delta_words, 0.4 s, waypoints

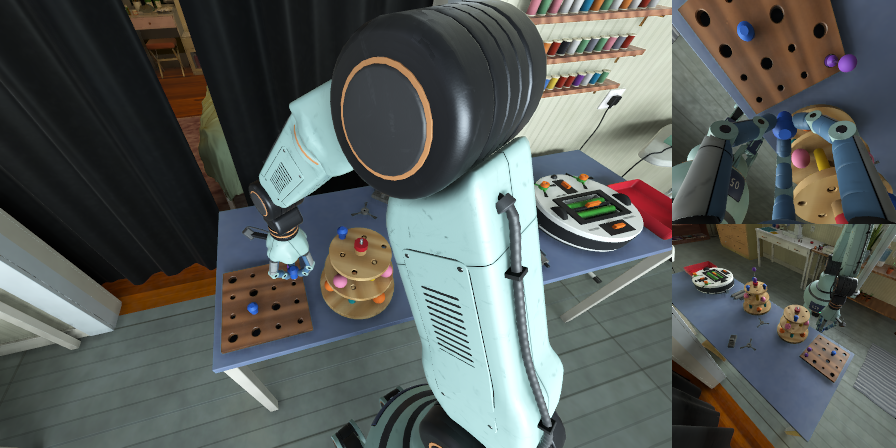R -107 572 364, -1 100 1, 70 0 72, 21, tips 0 -18 146, 17 10 146, -16 10 146. Base. Camera 745, 0 74 67, 100 0 0

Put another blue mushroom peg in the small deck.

R right 105 up 55 near 4 tipright 1 close 15t500521489i475486483m526485482 B500500500
